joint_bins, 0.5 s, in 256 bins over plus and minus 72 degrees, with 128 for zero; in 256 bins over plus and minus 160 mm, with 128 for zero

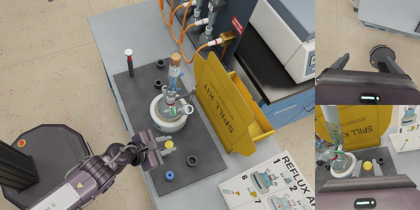R joints 45 92 -73 112 -8 -22 -76, 555 -430 174, 82 -4 -57, -14 -98 -14, 28. L joints -25 130 22 112 -67 29 135, 436 341 273, 0 0 -100, 0 -100 0, 110. Torso joints 722. Camera 390 -617 938, 24 39 -89, 87 -50 1

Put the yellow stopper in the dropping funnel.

142 133 148 121 98 153 152 1 128 128 128 128 128 128 128 255 128
